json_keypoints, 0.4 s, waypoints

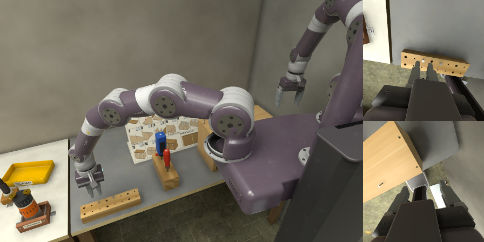R 381 -273 1122, -1 0 -100, -20 -98 0, 80. L 306 620 903, 0 1 -100, 12 -99 -1, 20. Base. Camera -359 435 1659, 79 -22 -57, -27 -96 -2
{"right": {"points": [381.3, -273.2, 1242.2, 390.6, -224.1, 1122.2, 370.4, -322.2, 1122.2]}, "left": {"points": [306.2, 619.0, 1022.6, 308.3, 599.8, 902.5, 303.7, 639.5, 902.7]}, "base": [0.0, 0.0, 0.000]}

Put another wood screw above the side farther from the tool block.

{"right": {"points": [381.3, -273.7, 1242.1, 390.6, -224.3, 1122.2, 370.3, -322.4, 1122.1]}, "left": {"points": [304.4, 617.6, 972.3, 306.5, 598.3, 852.2, 301.8, 638.0, 852.4]}}
